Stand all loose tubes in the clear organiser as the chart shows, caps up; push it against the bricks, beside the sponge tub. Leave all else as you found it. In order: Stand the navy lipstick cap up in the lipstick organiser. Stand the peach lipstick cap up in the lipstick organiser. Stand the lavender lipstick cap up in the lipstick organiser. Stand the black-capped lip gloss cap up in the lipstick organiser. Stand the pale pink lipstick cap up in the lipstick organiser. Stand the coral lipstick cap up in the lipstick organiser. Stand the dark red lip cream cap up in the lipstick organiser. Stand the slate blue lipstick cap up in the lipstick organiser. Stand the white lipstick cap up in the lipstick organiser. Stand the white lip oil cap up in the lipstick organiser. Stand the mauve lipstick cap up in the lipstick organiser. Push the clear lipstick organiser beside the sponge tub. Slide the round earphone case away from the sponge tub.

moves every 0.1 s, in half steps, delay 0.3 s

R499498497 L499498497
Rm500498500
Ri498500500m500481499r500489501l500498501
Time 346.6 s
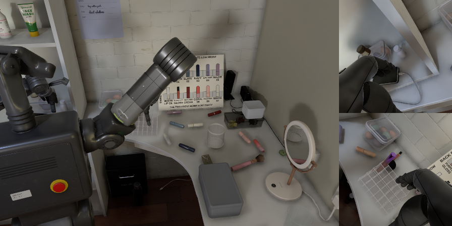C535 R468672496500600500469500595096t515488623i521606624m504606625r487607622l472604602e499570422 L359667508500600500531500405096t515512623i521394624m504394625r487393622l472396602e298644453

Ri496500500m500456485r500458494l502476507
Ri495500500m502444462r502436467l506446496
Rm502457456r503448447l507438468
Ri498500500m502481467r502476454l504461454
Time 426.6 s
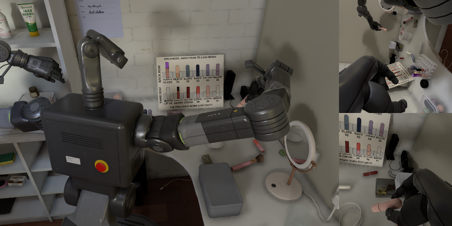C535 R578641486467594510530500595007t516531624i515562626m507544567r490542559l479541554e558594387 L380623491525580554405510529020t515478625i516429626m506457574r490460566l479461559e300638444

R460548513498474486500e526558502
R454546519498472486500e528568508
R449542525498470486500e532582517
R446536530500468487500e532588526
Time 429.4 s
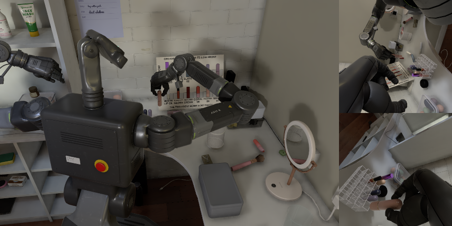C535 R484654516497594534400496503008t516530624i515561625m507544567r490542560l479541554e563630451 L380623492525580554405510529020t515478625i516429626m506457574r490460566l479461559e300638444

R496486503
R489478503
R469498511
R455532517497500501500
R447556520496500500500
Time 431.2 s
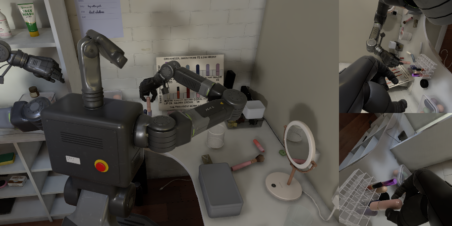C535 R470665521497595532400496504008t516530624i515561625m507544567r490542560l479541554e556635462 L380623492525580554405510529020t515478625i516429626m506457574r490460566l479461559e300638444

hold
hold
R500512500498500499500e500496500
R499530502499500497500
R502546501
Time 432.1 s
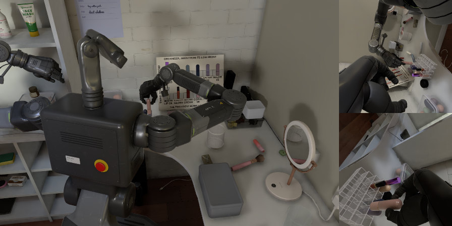C535 R470670521499595531400497504008t516530624i515561625m507544567r490542560l479541554e556636462 L379623492525580554405510529020t515478625i516429626m506457574r490460566l479461559e300638444

R501540498
R503542499
R503546499
R503538499
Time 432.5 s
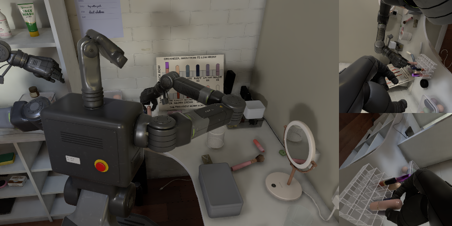C535 R470680521499595531400497504008t516530624i515561625m507544567r490542560l479541554e556640461 L380623492525580554405510529020t515478625i516429626m506457574r490460566l479461559e300638444

R501528498t499503499
R501514498t500501500i500499500
Rt500499500i500501500
Ri500502500
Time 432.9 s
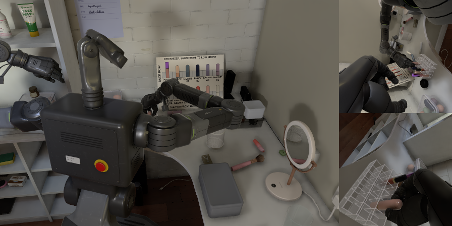C535 R470688521499595531400497504008t516530624i515561625m507544567r490542560l479541554e556645460 L380623492525580554405510529020t515478625i516429626m506457574r490460566l479461559e300638444

Rt501498500i500502500
Rt500497500i499503500
Rt500496500i499504500
Rt500498500i500504500m500499503r500500502l500500502
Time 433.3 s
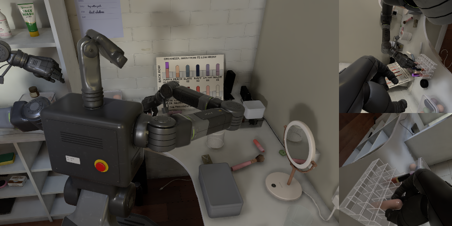C535 R470690521499595531400497504009t516529624i515563626m507544567r490542560l479541554e556646460 L380623492525580554405510529020t515478625i516429626m506457574r490460566l479461559e300638444

Rt499499500m500498504
Rm500499505r500500503l500500503
hold
Rr500500502
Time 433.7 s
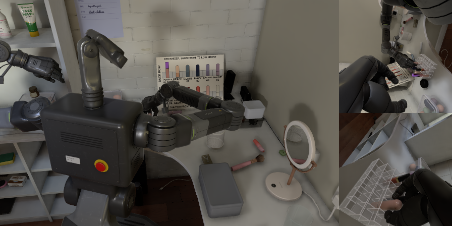C535 R470690521499595531400497504015t516526624i515567626m507544569r490542561l479541555e556646460 L380623492525580554405510529020t515478625i516429626m506457574r490460566l479461559e300638444

Rm499501502r500500502l500499501
hold
Rr500499501
Rr500499501l501500501
R502488501l501500501
R502468501r500499501e502478505
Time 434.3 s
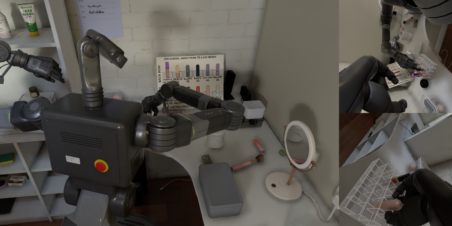C535 R470690521499595531400497504015t515525625i515568626m506544574r490542565l478540558e556646460 L380623492525580554405510529020t515478625i516429626m506457574r490460566l479461559e300638444

R514446498500504500500t500498500i500502500
R540434492499510502500
R562434489499520502500t500497500i500503500
R572442488498530499500
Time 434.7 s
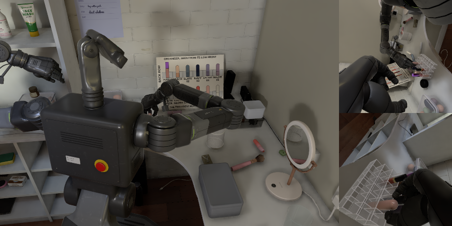C535 R471685521499595531400498504016t515525625i515568626m506544574r490540566l479540559e556642460 L380623492525580554405510529020t515478625i516429626m506457574r490460566l479461559e300638444

R570452487498538499500
R570460487497542501500
R569468489497544501500
R567474488498542499500
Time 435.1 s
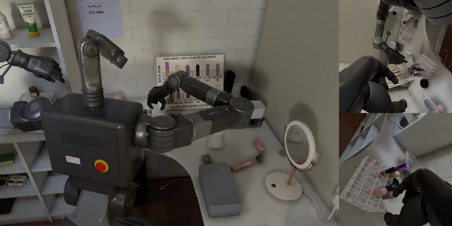C535 R482674519503595531402497519020t515522625i516571626m506544574r490540566l479540559e561638454 L380623492525580554405510529020t515478625i516429626m506457574r490460566l479461559e300638444

R566478487498542499500e518478448
R566482487498542499500
R565486489497542501500
R565490489497542501500
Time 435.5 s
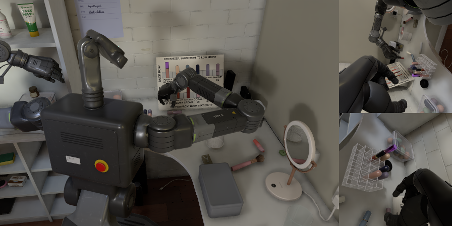C535 R495669517512596527411497546020t515522625i516571626m506544574r490540566l479540559e567634443 L380623492525580554405510529020t515478625i516429626m506457574r490460566l479461559e300638444

R563492488497542501500
R561494487498542499500
R562496485498542499500
R561498487500542500500
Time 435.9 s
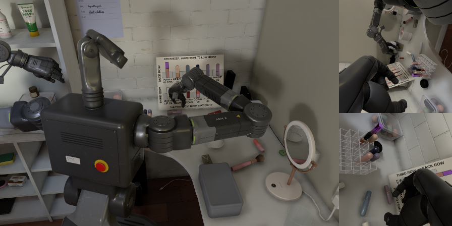C535 R508666514518596521428498570020t515522625i516571626m506544574r490540566l479540559e570631433 L380623492525580554405510529020t515478625i516429626m506457574r490460566l479461559e300638444

R561502487499542502500
R559504486499542502500
R559504486497542501500
R559506486498542499500
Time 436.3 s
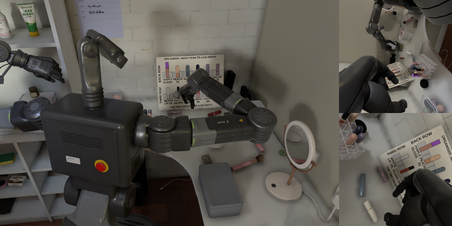C535 R520666511523596515451498587020t515522625i516571626m506544574r490540566l479540559e571631425 L380623492525580554405510529020t515478625i516429626m506457574r490460566l479461559e300638444

R557506485498544499500
R558508483499544502500
R556508484499542502500
R558510483499542502500
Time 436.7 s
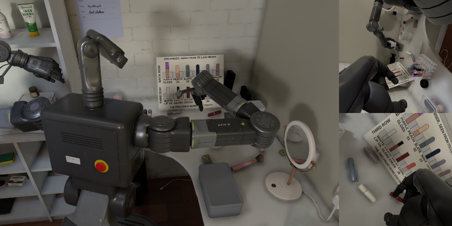C535 R532667508525597507478499597020t515522625i516571626m506544574r490540566l479540559e572631419 L380623492525580554405510529020t515478625i516429626m506457574r490460566l479461559e300638444

R557512485500542500500
R557514485500542500500
R556514484500542500500
R557516482499542502500
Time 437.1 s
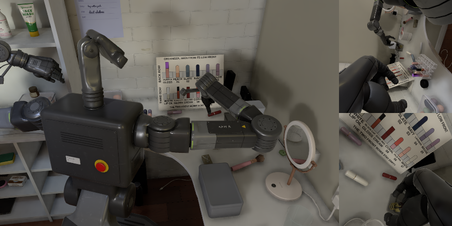C535 R543669505524597499507499600020t515522625i516571626m506544574r490540566l479540559e572631415 L380623492525580554405510529020t515478625i516429626m506457574r490460566l479461559e300638444

R555518481499542502500
R557518482499542502500
R557518482500542500500
R558520480500542500500
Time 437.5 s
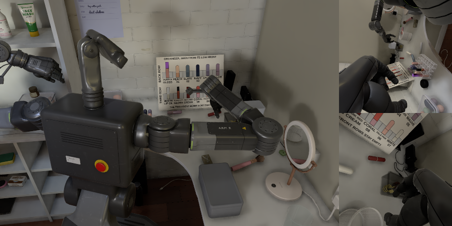C535 R556672500522597492538499592020t515522625i516571626m506544574r490540566l479540559e572632412 L380623492525580554405510529020t515478625i516429626m506457574r490460566l479461559e300638444

R556522479500542500500
R556524479500542500500
R558526480500542500500e501498498
R558528479500542500500e500496500
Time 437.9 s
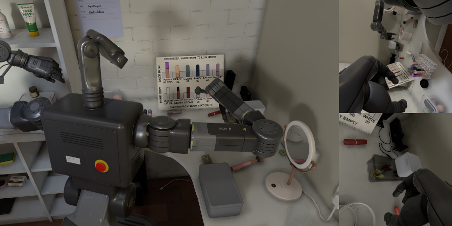C535 R567676496518597486563500578020t515522625i516571626m506544574r490540566l479540559e572632410 L380623492525580554405510529020t515478625i516429626m506457574r490460566l479461559e300638444

R560530480502542501500
R561534478500542500500
R563538474500542500500
R563540474500542500500
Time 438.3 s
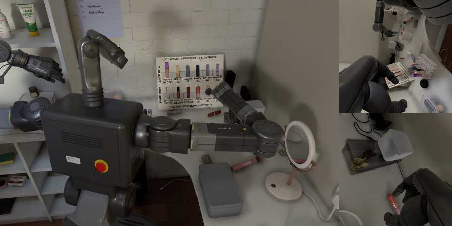C535 R578682492512598482582500557020t515522625i516571626m506544574r490540566l479540559e572632410 L380623492525580554405510529020t515478625i516429626m506457574r490460566l479461559e300637444

R560542475502536501500
R552540478502526501500
R541532481500514500500
R529522488
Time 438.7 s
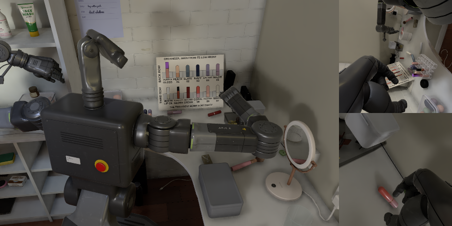C535 R590690487506598480595500532020t515522625i516571626m506544574r490540566l479540559e572634410 L380623492525580554405510529020t515478625i516429626m506457574r490460566l479461559e300638444

R517512493
R508506497
hold
hold
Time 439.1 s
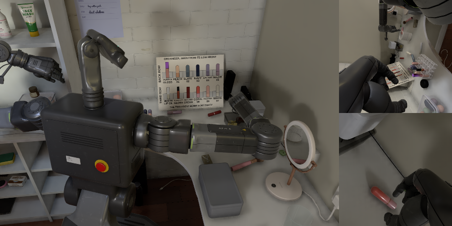C535 R596695485505598479597501526020t515522625i516571626m506544574r490540566l479540559e571634410 L380623492525580554405510529020t515478625i516429626m506457574r490460566l479461559e300638444

hold
hold
hold
R496498503
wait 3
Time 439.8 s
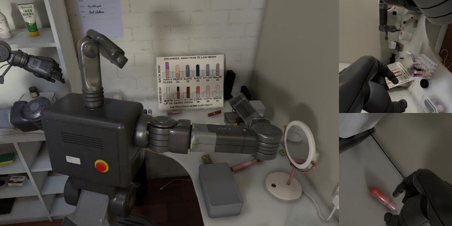C535 R597696484505598480597500526020t515522625i516571626m506544574r490540566l479540559e571634409 L380623492525580554405510529020t515478625i516429626m506457574r490460566l479461559e300637444

R508504515500502500500
R514514530
R517530536
R517544532501500498500
R511546522
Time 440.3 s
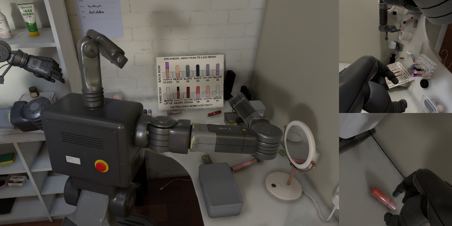C535 R597696485505598480597500526020t515522625i516571626m506544574r490540566l479540559e572634410 L380623492525580554405510529020t515478625i516429626m506457574r490460566l479461559e300637444

R505540512
R501526503
R500516500
hold
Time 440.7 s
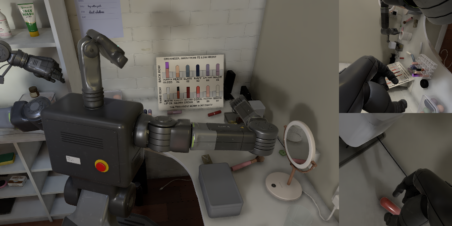C535 R600703491505598480597500525020t515522625i516571626m506544574r490540566l479540559e571638417 L380623492525580554405510529020t515478625i516429626m506457574r490460566l479461559e300638444

Ri499500500
hold
hold
R498502499
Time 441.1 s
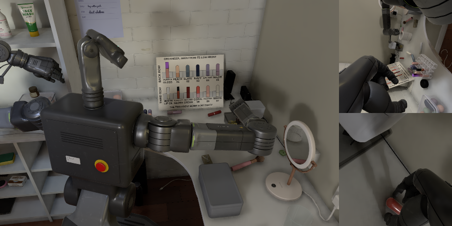C535 R600707492506598480597499525020t514522624i515571626m506544574r490540566l479540559e571639418 L380623492525580554405510529020t515478625i516429626m506457574r490460566l479461559e300637444

R499500497t501503500i500496500
Rt501505500i500494500
hold
R498500499499500502500t500505500i500493500
Rt500505500i501493500
Ri501492500
Rt500504500i501492499
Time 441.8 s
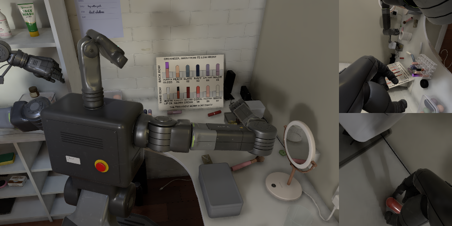C535 R600707492506598480597499525014t515526624i515567626m506544574r490540566l479540559e571639418 L380623492525580554405510529020t515478625i516429626m506457574r490460566l479461559e300638444

Rt500504500i501493499
R498500499t500501500i501496499r500500499
R499490497t500501499m500500499l500500499
R500480496
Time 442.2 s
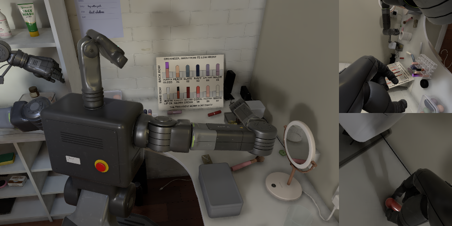C535 R600706491505598480597500525008t515530625i515562626m506544574r490540566l479540559e571639418 L380623492525580554405510529020t515478625i516429626m506457574r490460566l479461559e300637444

R503462490496500500500i500497499m500500498r500500499
R505452482490500497500
R506450471484500496500
R508454463482500495500
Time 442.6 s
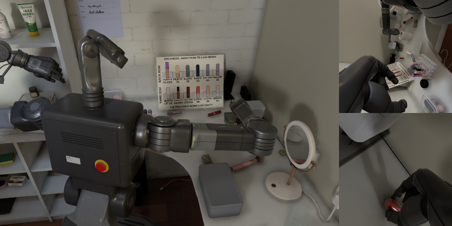C535 R600704491505598480597500525009t515529624i516561626m506544573r490540565l479540559e571638417 L380623492525580554405510529020t515478625i516429626m506457574r490460566l479461559e300638444

R511464458481500497500
R511472456482500495500
R510484460486500497500
R507490470490500497500
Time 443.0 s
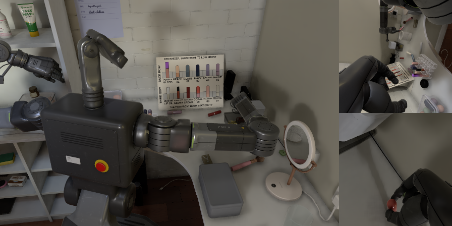C535 R601696486507596472597500525009t515528624i516560626m506544572r490540565l479540558e571636415 L380623492525580554405510529020t515478625i516429626m506457574r490460566l479461559e300637444

R505496482
hold
hold
hold
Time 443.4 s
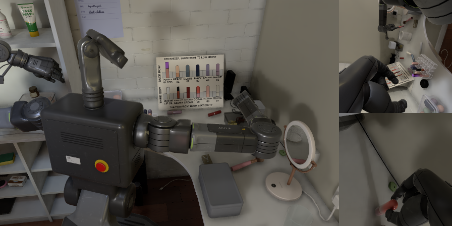C535 R604692477510592463597500525008t515529624i516560626m506544572r490540565l479540558e572634411 L380623492525580554405510529020t515478625i516429626m506457574r490460566l479461559e300637444

hold
hold
hold
hold
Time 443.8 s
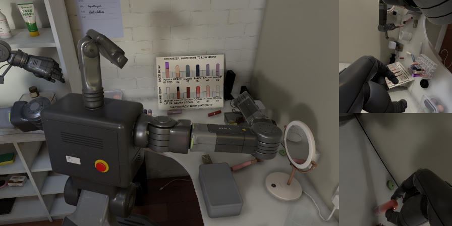C535 R604692477510592462597500525008t515529624i516560626m506544572r490540565l479540558e571634410 L380623492525580554405510529020t515478625i516429626m506457574r490460566l479461559e300637444

hold
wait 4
R497494501t501506499i500497499m500500499r500501499l500500499
R493476505m500500498r500501498l500500498
R484454510m500500497r500500497
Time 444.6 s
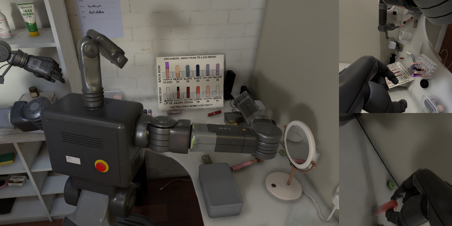C535 R604692477510592462597500525008t515529624i516560626m506544572r490540565l479540558e572634410 L380623492525580554405510529020t515478625i516429626m506457574r490460566l479461559e300637444

R461432518502490501500r500500497l501500498
R441418528504480502500
R425414531506468501500e501480494
R419420534506464501500
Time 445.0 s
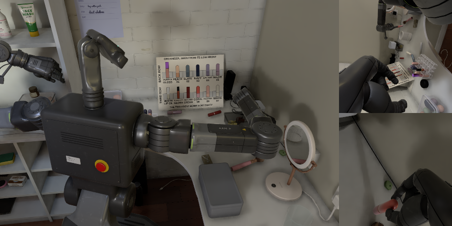C535 R601685478510592463596500527008t515530624i515561626m506544570r490540562l478540556e572634411 L380623492525580554405510529020t515478625i516429626m506457574r490460566l479461559e300637444

R419432534507460504500t501507498i501494498m500500498r500501499l500501499
R418442536506458505500t501508498i501493498m500500497r500501498
R419452534506458505500t501509498i501492498l500501498
R417458534506460505500t501507498i501493498m500500497r500501498
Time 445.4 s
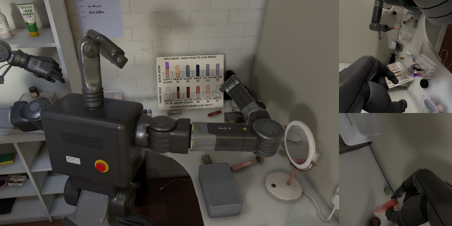C535 R588671484517594469589499545008t515530624i515561626m506544570r490541561l479540556e572631410 L380623492525580554405510529020t515478625i516429626m506457574r490460566l479461559e300638444

R417464534506460505500i501494498
R419468534506460505500i501493498m500500499
R420474533506460505500t500505499i501496499m500500501
R420478533505460507500r500500501l500500501
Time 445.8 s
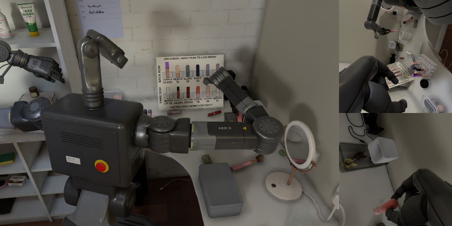C535 R570661491521596480571499571007t516530624i515560626m506544566r490542559l479541553e572629412 L380623492525580554405510529020t515478625i516429626m506457574r490460566l479461559e300638444

R419482530505458507500m500499502e500488518
R419484530504458509500i500495499r500499501
R417488529503458508500
R416490531503460508500t500506499i500494499
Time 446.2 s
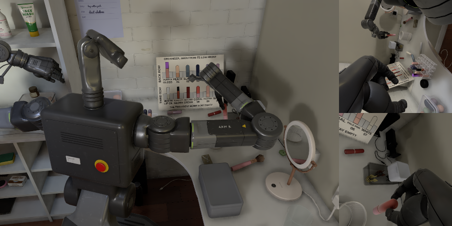C535 R556657497522597488552499586008t516530624i516561626m506544566r490542559l479541554e572629415 L380623492525580554405510529020t515478625i516429626m506457574r490460566l479461559e300638444

R416494531503460508500t501505499
R417496529503460508500t500505499
R415498528503458508500
R415498528502458510500i501495498
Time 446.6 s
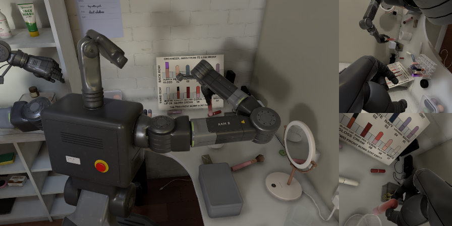C535 R539655503520598496526499597007t515530624i515561626m506543568r490541560l478541554e571627420 L380623492525580554405510529020t515478625i516429626m506457574r490460566l479461559e300638444

R414500527502458510500
R414502527502460510500e493500544
R412506526500460509500e490498549
R409506527500460509500
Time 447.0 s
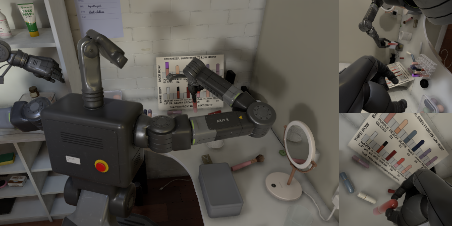C535 R522655508515599502498498600007t515530624i515561626m506543568r490541560l478541554e570627428 L380623492525580554405510529020t515478625i516429626m506457574r490460566l479461559e300638444

R407508526498458508500
R405510527498458508500
R401514525497458510500
R398516526497460510500
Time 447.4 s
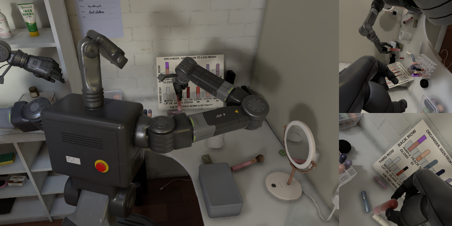C535 R502656514507600505467498595007t515530624i516561626m506544568r490541560l478541554e567628442 L380623492525580554405510529020t515478625i516429626m506457574r490460566l479461559e300638444

R394518526498460508500
R394516526498464508500e453510577
R406516521499472506500
R425512515498484504500
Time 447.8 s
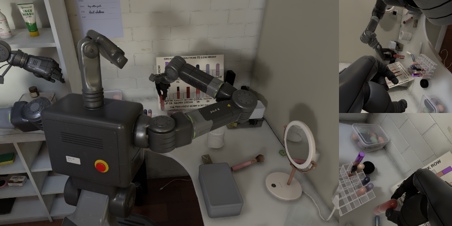C535 R484659518502600504446498584007t515530624i516561626m506544568r490541560l478541554e562630453 L380623492525580554405510529020t515478625i516429626m506457574r490460566l479461559e300638444

R450510510t501506498i501494498
R468504506t501505499i501495499
R487500502502500501500
Ri500495499
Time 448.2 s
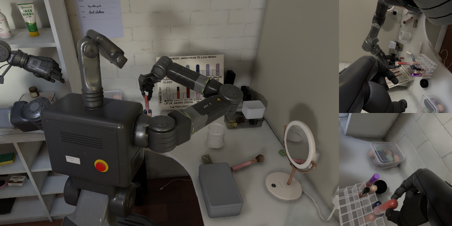C535 R465662522498600502432497573007t515530624i516561626m506544568r490541560l478541554e551632469 L379623492525580554405510529020t515478625i516429626m506457574r490460566l479461559e300638444

R501498498
hold
hold
hold
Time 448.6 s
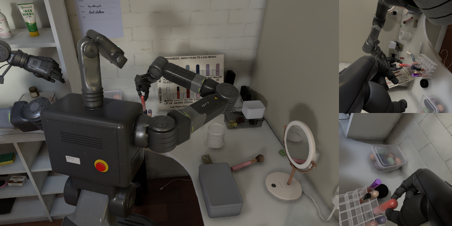C535 R463662523498600503432497573007t516530624i515561626m506544568r490541560l478541554e550632470 L380623492525580554405510529020t515478625i516429626m506457574r490460566l479461559e300638444

hold
R505498498
hold
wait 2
R503514495
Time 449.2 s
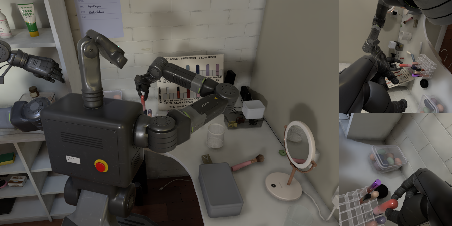C535 R463662523498600503432497573007t516530624i515561626m506544568r490541560l478541554e550632470 L379623492525580554405510529020t515478625i516429626m506457574r490460566l479461559e300638444

R506532492502500501500
R506550492
R505556496
R501554498
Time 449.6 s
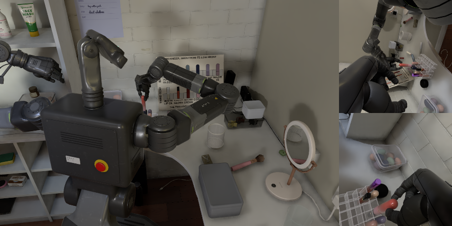C535 R464663523498600503432497573007t516530624i515561626m506544568r490541560l478541554e550632469 L379623492525580554405510529020t515478625i516429626m506457574r490460566l479461559e300638444

R500548500
R503542499
R503540499e501516494
R503536499e501512494
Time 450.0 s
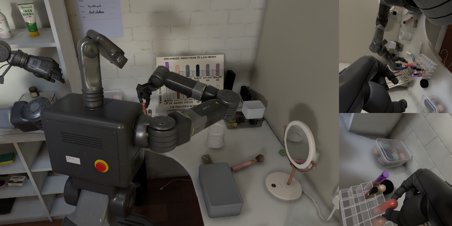C535 R464673522497600503432496573007t516530624i515561626m506544568r490541560l478541554e552639468 L380623492525580554405510529020t515478625i516429626m506457574r490460566l479461559e300638444

R501528498t500504499i501496499
R501518498t500501500i500499500
Rt500499500i500501500
Rt500499500i500501500
